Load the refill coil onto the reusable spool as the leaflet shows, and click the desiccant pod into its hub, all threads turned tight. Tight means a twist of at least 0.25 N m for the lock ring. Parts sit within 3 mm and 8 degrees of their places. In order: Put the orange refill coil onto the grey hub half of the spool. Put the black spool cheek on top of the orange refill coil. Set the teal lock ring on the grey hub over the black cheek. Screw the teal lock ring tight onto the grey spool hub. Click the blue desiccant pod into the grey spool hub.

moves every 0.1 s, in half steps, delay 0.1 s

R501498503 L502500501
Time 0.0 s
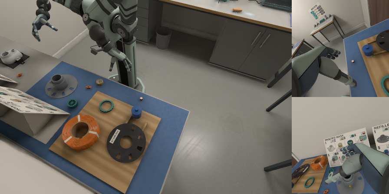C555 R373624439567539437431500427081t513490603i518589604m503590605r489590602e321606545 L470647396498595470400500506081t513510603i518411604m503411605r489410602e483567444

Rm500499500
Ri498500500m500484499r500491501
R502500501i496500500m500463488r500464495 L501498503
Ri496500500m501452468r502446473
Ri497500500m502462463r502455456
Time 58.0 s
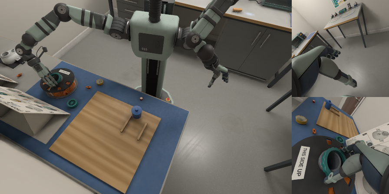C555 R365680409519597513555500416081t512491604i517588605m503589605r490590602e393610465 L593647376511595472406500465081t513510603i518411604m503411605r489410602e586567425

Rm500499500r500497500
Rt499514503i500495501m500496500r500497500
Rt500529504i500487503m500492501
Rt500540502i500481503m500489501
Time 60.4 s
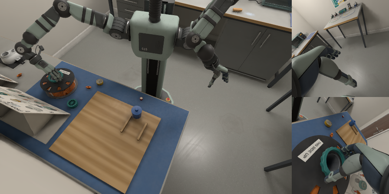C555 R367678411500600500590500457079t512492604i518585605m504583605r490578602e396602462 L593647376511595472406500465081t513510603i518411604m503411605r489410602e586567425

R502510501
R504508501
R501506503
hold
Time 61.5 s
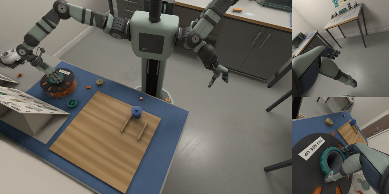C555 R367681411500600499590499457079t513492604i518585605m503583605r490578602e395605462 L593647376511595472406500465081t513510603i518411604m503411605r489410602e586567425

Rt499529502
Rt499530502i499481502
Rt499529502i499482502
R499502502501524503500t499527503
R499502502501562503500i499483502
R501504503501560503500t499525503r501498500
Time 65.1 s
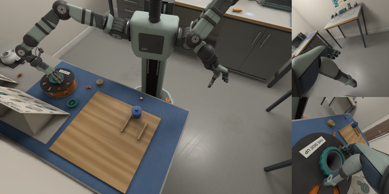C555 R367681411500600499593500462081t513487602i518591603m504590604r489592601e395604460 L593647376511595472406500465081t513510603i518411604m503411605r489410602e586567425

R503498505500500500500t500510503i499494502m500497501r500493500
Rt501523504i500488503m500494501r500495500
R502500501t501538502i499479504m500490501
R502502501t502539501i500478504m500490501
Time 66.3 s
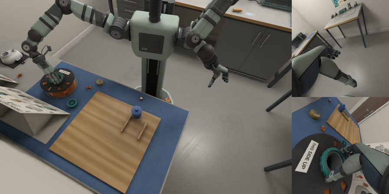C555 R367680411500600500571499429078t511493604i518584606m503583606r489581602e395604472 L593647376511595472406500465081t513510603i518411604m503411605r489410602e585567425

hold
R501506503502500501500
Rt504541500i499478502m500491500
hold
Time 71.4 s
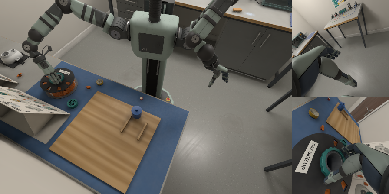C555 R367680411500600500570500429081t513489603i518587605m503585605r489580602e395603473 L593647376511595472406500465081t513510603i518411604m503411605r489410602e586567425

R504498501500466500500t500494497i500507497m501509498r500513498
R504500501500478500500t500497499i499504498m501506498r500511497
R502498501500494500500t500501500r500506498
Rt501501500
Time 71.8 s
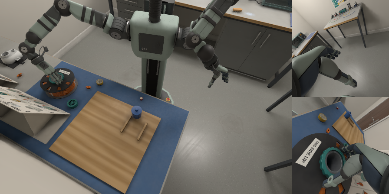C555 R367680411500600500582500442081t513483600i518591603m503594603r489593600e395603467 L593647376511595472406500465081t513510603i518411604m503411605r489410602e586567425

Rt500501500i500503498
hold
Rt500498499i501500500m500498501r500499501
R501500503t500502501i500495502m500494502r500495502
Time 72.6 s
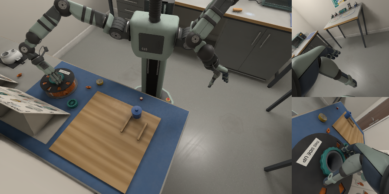C555 R367681411500600500581500442081t513490603i517586605m504587605r489587602e395603467 L593647376511595472407500465081t513510603i518411604m503411605r489410602e586567425

Rt500498499i500499500m500499500r500495500
R504500501t500508502i499489503m500496501r500494500
R504502501500502500500t500524503i500482503m500492501
R501504503500532500500t501539501i500476502m500488500
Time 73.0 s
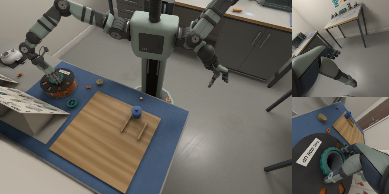C555 R367681411500600500581500442081t513492604i517586605m503584605r489582602e395603467 L593647376511595472407500465081t513510603i518411604m503411605r489410602e586567425

R499504504500540500500m500490500
R501504504500520500500t502539501i499476500m500488499r500497500
Rt503535502i498477501m500488500r500496500
Rt504532502i498478501m500488500
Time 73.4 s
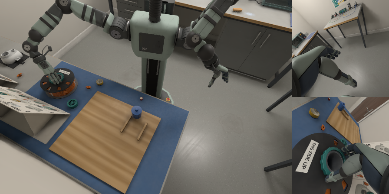C555 R367681411500600500569500428078t511493604i519584605m503583605r489579602e395603473 L593647376511595472407500465081t513510603i518411604m503411605r489410602e586567425

Rt504530502i498480501m500490500r500496500
Rt503528503i499482501m500491500
Rt503527503i499483501m500492500
Rt502524503i499484502
Rt502523503i499485502m501493500
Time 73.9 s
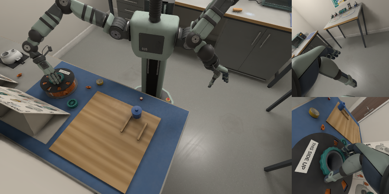C555 R367681411499600500569501428079t513492604i518584605m503583605r489577602e395603472 L593647376511595472407500465081t513510603i518411604m503411605r489410602e586567425

Rt501522503i499486502
Rm501494500
Rt501521503
R501498503500500500500t501519503i499487501
Rt500508502i500494501m500497500r500499500
R501498503499502497500t500499500i500501500m500500501r500501500
R501496504m500501500
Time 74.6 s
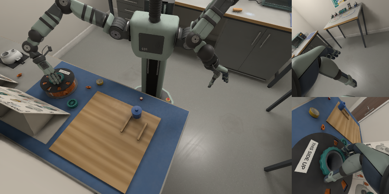C555 R367681411499600501569501428080t513491604i518584605m503583605r489577602e395603472 L593647376511595472406500465081t513510603i518411604m503411605r489410602e586567425

Ri500501500m500501500r500501500
R503496503t500499500m500501500r500501500
Rt500498499i500501500m500501500r500502500
R502496501500490500500t500495498i500505499m500506500r500506500
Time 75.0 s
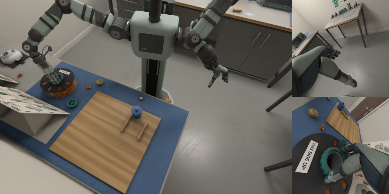C555 R367681411500600500569500427081t513490603i518587604m503586605r489579602e395603473 L593647376511595472406500465081t513510603i518411604m503411605r489410602e586567425

R502496501500476500500t500493496i500509496m500509497r500513499
R504498501500478500500t500496497i500506497r501514498
R504498501500490500500t500498499i500502499m500504498
Rt502500500i500501499
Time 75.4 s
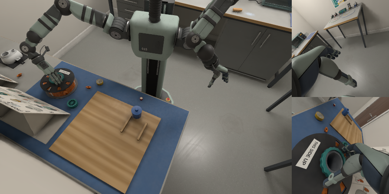C555 R367680411500600500578500437081t513484600i518592603m503594603r489592601e395603469 L593647376511595472406500465081t513510603i518411604m503411605r489410602e586567425

Rr500501499
hold
hold
R502500501t498497498i500496501m500498501r500497502
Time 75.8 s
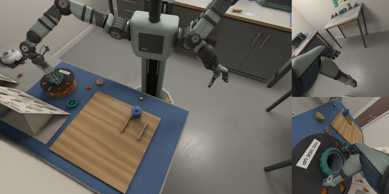C555 R367680411500600500578500437081t515485601i518591604m503594603r490594600e395603469 L593647376511595472406500465081t513510603i518411604m503411605r489410602e586567425

Rt498500501i500494502m500494503r500494502
R502500501497500501500t498504502m500491502r500490502
Rt499509504i500501500m500490502r500495501
R501500503500500500500m500496500r500496501
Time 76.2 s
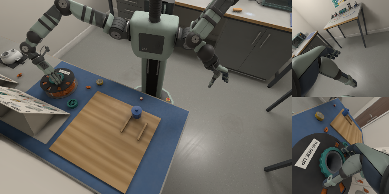C555 R367681411500600499578500437081t513486602i518586605m503588605r490587602e395603469 L593647376511595472407500465081t513510603i518411604m503411605r489410602e586567425

Rm500496500r500496500
R501498503t500501500m501500500r500496500
R501500503t500508502i500493502m500496501r500496500
R501502503500512500500t500523503i499485503m500492500
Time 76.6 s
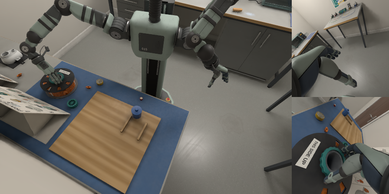C555 R367681411500600500578500437081t513491603i518588605m503585605r490583602e395603469 L593647376511595472406500465081t513510603i518411604m503411605r489410602e586567425

R499504502501548503500t501537501i499477503m500486500
R499504504501584503500t501537501
R500504506500598500500t501539501i499476501m500486499r500498500
R501504504499600497500t501537502i499477502m500486500r500496500
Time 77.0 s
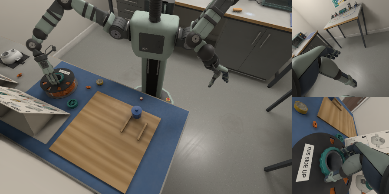C555 R367681411499600500545500411079t512493604i518585605m503583605r490581602e398598473 L593647376511595472407500464081t513510603i518411604m503411605r489410602e586567425

R501504504500602500500t503537502
R501504504502600501500t503536502i499480501m500488500
R502504507500600500500t504541501i499479501m500487499
R502504507499600502500t504542501i499478501
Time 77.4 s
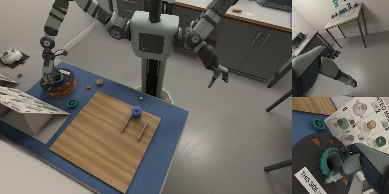C555 R367681411500600500472500404079t511492604i518583606m503582605r490578602e407585469 L593647376511595472406500465081t513510603i518411604m503411605r489410602e585567425

R502504507499600502500t504540501i499479501r500495500
R504502506499600502500t503536502i499480502m501488500
R504502506499598502500t503533502i499482502m501489500
R503502505499598502500t502530503i499483502r500497500
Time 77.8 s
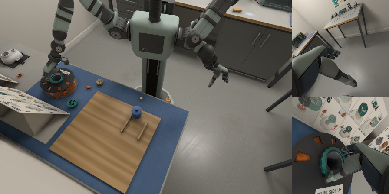C555 R367681412501600500414501449079t513492604i518584605m503582605r489577602e417577459 L593647376511595472406500465081t513510603i518411604m503411605r489410602e585567425

R503504503499600502500t502529503i499484502m500490500r500498500
R503504503499600502500t501528503i499485502r500499500
R504502501499600504500t501528503m500491500
R502504501501600504500t501527503
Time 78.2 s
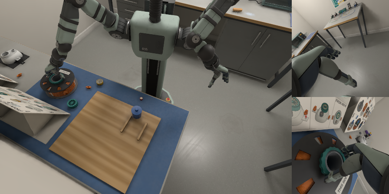C555 R368681412501600500402501521079t513491604i518584605m503582605r489576602e425579439 L593647376511595472406500465081t513510603i518411604m503411605r489410602e585567425

R502504501501600503500t502535502i499482502m501489500r500498500
R502504501501600503500t503542501i499479501m501487500r500497500
R500504500501600503500i499478501
R501504498501600503500t504542501
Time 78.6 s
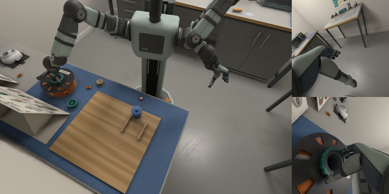C555 R368682412500600500443501582079t511491604i518583606m503582605r489577602e425588426 L593647376511595472406500465081t513510603i518411604m503411605r489410602e586567425

R501504498501600503500t505542501r501497500
R501504498500586500500
R501504498500550500500
Rt507540501i499479501
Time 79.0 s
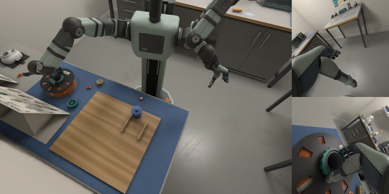C555 R368682412500600499505501600078t510492604i518583605m503582605r489577602e420603418 L593647376511595472406500465081t513510603i518411604m503411605r489410602e586567425

Rt506536502i499481502m501488500
R499504502t506533503i499483502
R499500502500500500500t503521503i499489501m500493500r500498500
R497498501502500501500t500505501i500497500m500498500r500499500
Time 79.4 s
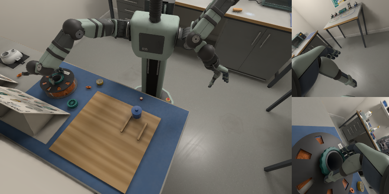C555 R369682412500600498508502600079t513492604i517584605m503582605r490577602e420605418 L593647376511595472407500465081t513510603i518411604m503411605r489410602e586567425

Rt498500500i500499500m500501500r500501500
Rt499500500i500500501
R501496503t499500500i500501501m500501500r500502500
R501496503t500499500
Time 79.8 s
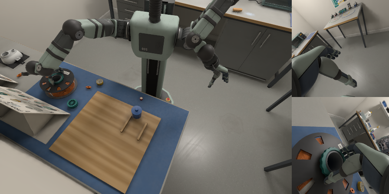C555 R368682412500600499508501600081t512490603i517586605m502584605r489578602e420605417 L593647376511595472406500465081t513510603i518411604m503411605r489410602e586567425

R501498503502486501500t500497499i500502499m500504500r500504500
R501498504500446500500t500493497i500507497m501510499r500510500
R503498505500410500500t501493496i501510495m501510498r500511499
R503498505500394500500t501497498i501510495r500512498
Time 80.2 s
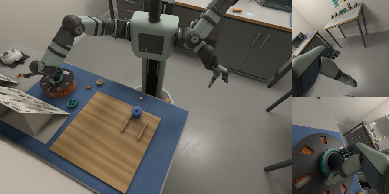C555 R368682412500600500481501598081t512485602i517587605m503590605r489585602e421601419 L593647376511595472407500465081t513510603i518411604m503411605r489410602e586567425

R501498503500392500500t501501500i501506497r500508498
R499498502500394500500t502502501i500503498m500500499
R497500501500394500500i500501499
R497500503500394500500
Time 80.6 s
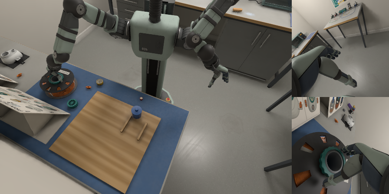C555 R368681412500600500415500553081t514485601i518591603m503594603r489594600e425585430 L593647376511595472407500465081t513510603i518411604m503411605r489410602e586567425

R499500504498394499500t499500500
R499500502498394499500i500503498e472476583
R497502501500394500500e481486563
R498500499500396500500i500504497e488496534
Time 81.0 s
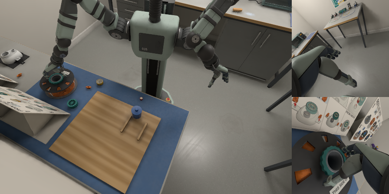C555 R367682412501600500403500475081t513485601i517590604m503594603r489594600e422577446 L593647376511595472407500465081t513510603i518411604m503411605r489410602e586567425

R499498496498396499500i501504497e480508516
R500498494498394499500i501504496e468524494
R501498496498392499500i501503497e457540490
R501498496498390499500i500501499
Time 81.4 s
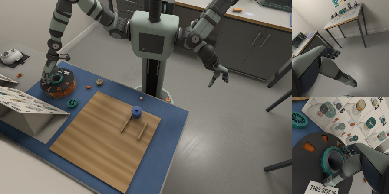C555 R367681412500600500450500414081t513485601i518593602m503594603r489594600e418579450 L593647376511595472407500465081t513510603i518411604m503411605r489410602e586567425

R503498499498390499500
R503498499500392500500
R505500497500394500500
R505500497499394497500
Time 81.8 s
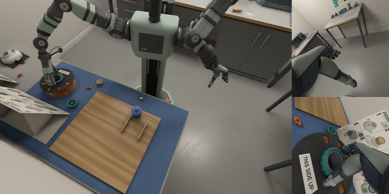C555 R367681411500600500530500405081t513485601i518594602m503594603r489595600e405590453 L593647376511595472406500465081t513510603i518411604m503411605r489410602e586567425

R504498499501404498500
R501498504500444500500
R501496503499482502500
hold
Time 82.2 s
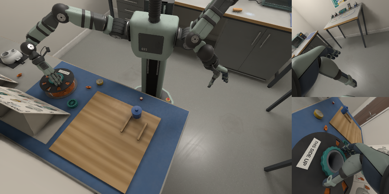C555 R367682411500600500576500435081t513485601i518594602m503594603r489595600e396606455 L593647376511595472406500465081t513510603i518411604m503411605r489410602e586567425

hold
hold
R501500503t499501500i500499500r500498501
R501498503t499505502i500495502m500497502r500495502
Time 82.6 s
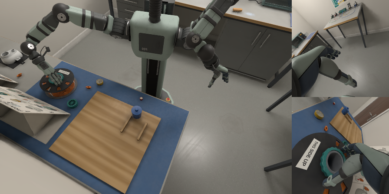C555 R367681411500600500576500436081t513485601i518594602m503594603r489594600e396606455 L593647376511595472406500465081t513510603i518411604m503411605r489410602e586567425

R502496501501500498500t499508503i500493503m500493502r500492502
Rt500510503i500490503m500490502r500494501
R501498503t500503501i500501500m500499500
Rt500514503i500495502m500498501r500498500
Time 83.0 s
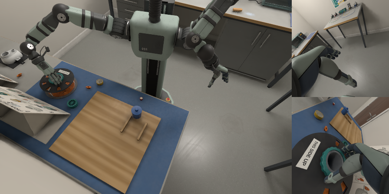C555 R367681411501600500576500435081t512492604i518587604m503586605r489587602e395606456 L593647376511595472406500465081t513510603i518411604m503411605r489410602e586567425

Rt501528503i500486503m500495501
R504500501t501538501i499479504m500490502
R504502501m500491501
R504504499500526500500t502541499i499475503m500486500r500496500
